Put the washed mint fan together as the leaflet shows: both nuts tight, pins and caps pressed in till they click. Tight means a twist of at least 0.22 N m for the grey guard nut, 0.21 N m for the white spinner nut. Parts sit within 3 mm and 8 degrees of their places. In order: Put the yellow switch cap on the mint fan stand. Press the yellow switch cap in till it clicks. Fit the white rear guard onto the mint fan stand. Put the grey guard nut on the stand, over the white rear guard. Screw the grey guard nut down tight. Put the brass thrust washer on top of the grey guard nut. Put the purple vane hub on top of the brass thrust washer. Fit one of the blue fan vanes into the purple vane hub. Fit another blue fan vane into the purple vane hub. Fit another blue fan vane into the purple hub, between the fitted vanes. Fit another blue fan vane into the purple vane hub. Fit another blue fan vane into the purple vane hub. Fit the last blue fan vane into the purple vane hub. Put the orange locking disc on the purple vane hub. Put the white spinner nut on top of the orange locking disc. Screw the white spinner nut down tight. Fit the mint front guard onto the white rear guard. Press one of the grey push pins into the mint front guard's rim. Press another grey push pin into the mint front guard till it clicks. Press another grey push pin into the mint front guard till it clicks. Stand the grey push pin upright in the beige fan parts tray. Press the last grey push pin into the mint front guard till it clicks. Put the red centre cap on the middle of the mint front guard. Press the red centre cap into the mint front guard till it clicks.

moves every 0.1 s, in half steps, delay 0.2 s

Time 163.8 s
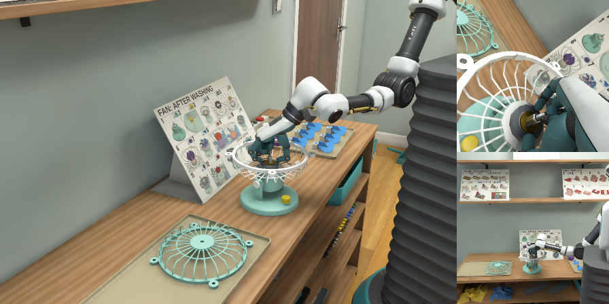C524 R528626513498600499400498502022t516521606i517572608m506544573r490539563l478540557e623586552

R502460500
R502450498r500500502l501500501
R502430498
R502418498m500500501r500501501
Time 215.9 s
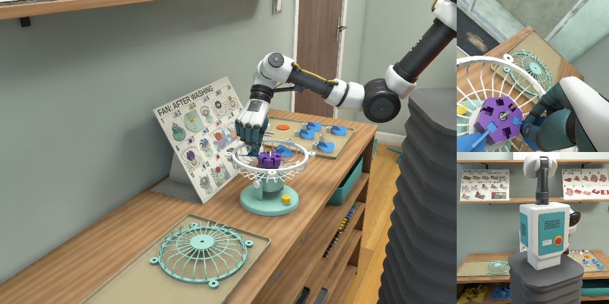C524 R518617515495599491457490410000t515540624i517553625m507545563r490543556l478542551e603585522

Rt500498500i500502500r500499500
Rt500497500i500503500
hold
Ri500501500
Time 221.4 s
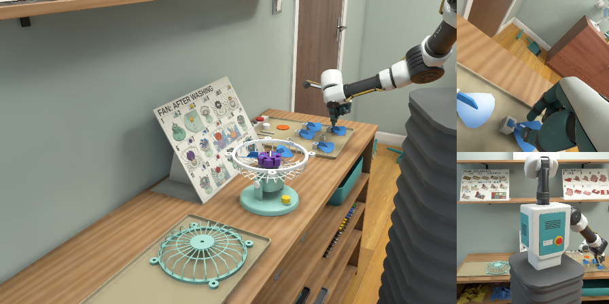C524 R604644638505600507553491584002t515534625i516559625m506543574r490540566l479539559e646571561

hold
R500500498
hold
hold
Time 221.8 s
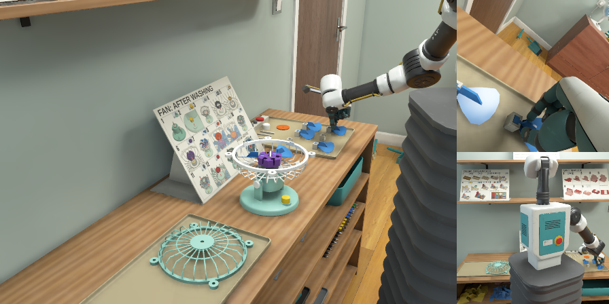C524 R604646638505600507553491584002t515534625i516559625m506543574r490540566l479539559e644572559

Rt500506500i500497501
hold
Rt500506500i500495500
Rt500505499i501493499
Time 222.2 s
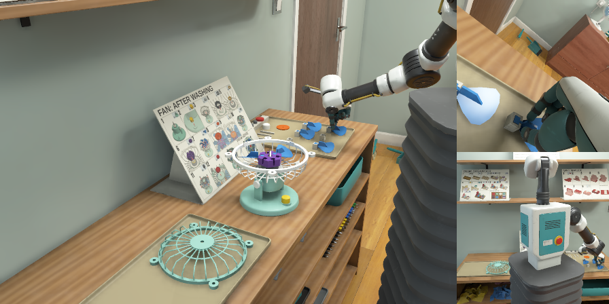C524 R604646638505600507553491584000t515538625i516557626m506543574r490540566l479539559e644573559

Rt501506498i501494498r500500499
Rt501511496i502490496m500500497r500500497l500501498
Rt501514495i502487495l501500497
Ri502487495m500500497r500500497l501500497
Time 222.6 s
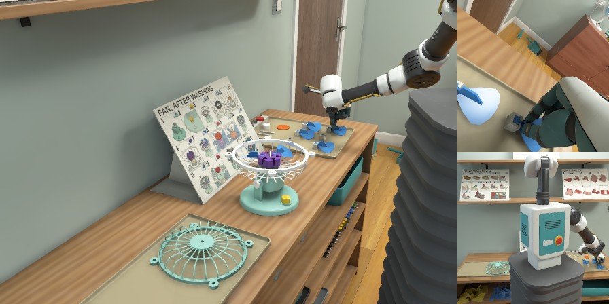C524 R604646638505600507553491584000t515540625i516554626m506543574r490540566l479539559e644573559

Rm500500497r500500497l501501497
Rt502513495m500500497r500500497l500500498
R501494496m500500497r500500497l500500498
R501490496m500500497r500500497l500500498
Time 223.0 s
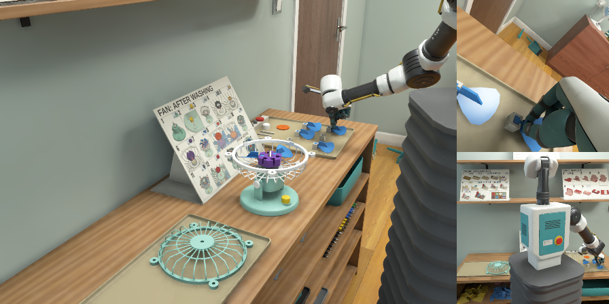C524 R604646638505600507553491584000t515541624i516554626m506544570r490540561l479540555e644573559

R500484498
R500482498m500500497r500501498l500501498
R500482498
hold
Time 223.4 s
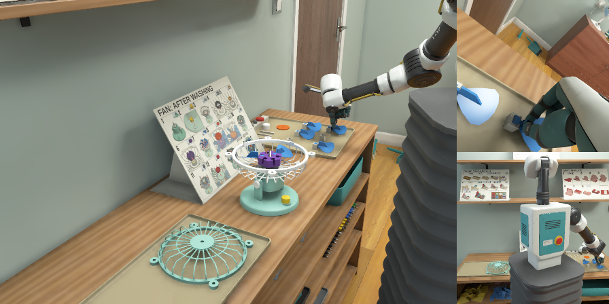C524 R604644638505600507553491584000t515542624i516554626m506544566r490541558l479540552e646571560

R498492498m500501498r499501499l500501499
hold
hold
R500484498r500501499l500501500
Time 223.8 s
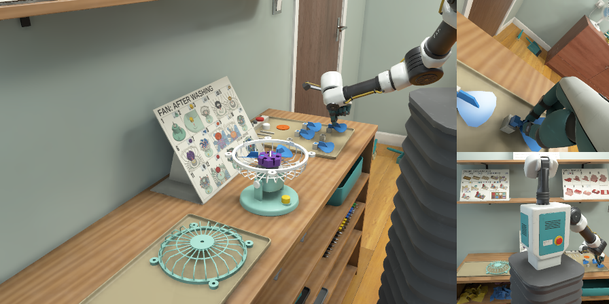C524 R604643638505600507553491584000t515542624i516554626m506544564r490542557l478541551e646571561

R500474498
R497470493500498500500
R491472484500494500500
R480472468500482500500
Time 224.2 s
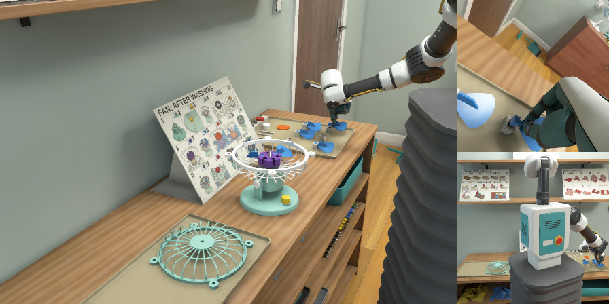C524 R604640638505600507553491584000t515542624i516554626m506545563r490543556l478542551e649568563

R469468449502472500500
R457466429502464500500
R448464419500458500500
R443464414500452500500
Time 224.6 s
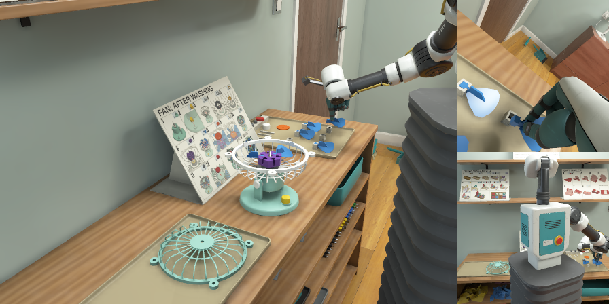C524 R597634628503600509537490592000t515542624i516554626m506545563r490543556l478542551e657564565

R442466411500450500500
R442466411500452500500
R442466411500452500500
R442466411500452500500
